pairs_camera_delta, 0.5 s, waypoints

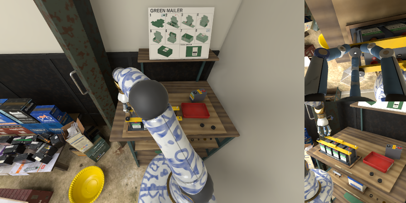R -153 41 717, 1 67 74, 78 46 -42, 25, tips 0 -20 146, 18 11 146, -18 10 147. Base. Camera 1549, 0 -67 -74

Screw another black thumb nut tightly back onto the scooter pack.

position x=+1 y=+0 z=+0 rotation rx=-0.6 ry=-45.5 rz=-49.5 grip=+8 thumb thumb_x=+0 thumb_y=-4 thumb_z=+0 index index_x=+2 index_y=+1 index_z=-1 middle middle_x=-3 middle_y=+2 middle_z=-1 | base forward=+0 left=+0 turn_left=+0.0
